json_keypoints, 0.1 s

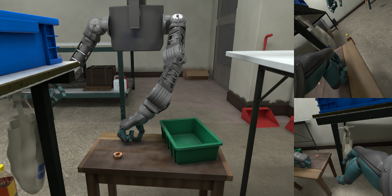R 556 -273 570, 8 63 -77, 99 -13 0, 29, tips 15 16 124, 15 77 125, 6 44 74, -10 40 66. L 654 48 415, 1 -4 -100, -15 99 -4, 2, tips 18 -34 105, 19 -59 107, 6 -43 67, -10 -40 60. Base. Camera 1352 184 814, -95 -9 -29, -9 100 -2
{"right": {"points": [545.9, -349.0, 662.1, 531.7, -269.9, 569.7, 580.3, -276.2, 569.8], "thumb": [15.1, 16.3, 124.4], "index": [15.1, 77.0, 125.1], "middle": [6.3, 43.5, 74.2], "ring": [-10.4, 40.2, 66.0]}, "left": {"points": [652.1, 52.7, 534.8, 651.9, 58.7, 414.4, 655.1, 37.0, 415.3], "thumb": [17.5, -34.1, 105.4], "index": [18.8, -58.6, 107.2], "middle": [6.2, -43.3, 67.4], "ring": [-10.0, -40.4, 59.8]}, "base": [0.0, 0.0, 0.000]}

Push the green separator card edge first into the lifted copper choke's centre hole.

{"right": {"points": [544.6, -349.4, 661.9, 530.5, -270.3, 569.4, 578.9, -276.6, 569.5], "thumb": [15.2, 16.0, 124.4], "index": [15.6, 77.2, 125.3], "middle": [6.2, 43.6, 73.6], "ring": [-10.4, 40.2, 66.1]}, "left": {"points": [650.3, 52.5, 533.8, 649.9, 57.8, 413.5, 653.0, 37.6, 414.3], "thumb": [18.0, -36.0, 104.9], "index": [19.4, -54.5, 105.7], "middle": [6.2, -43.3, 65.4], "ring": [-10.0, -41.4, 57.7]}, "base": [-0.1, 0.0, 0.000]}
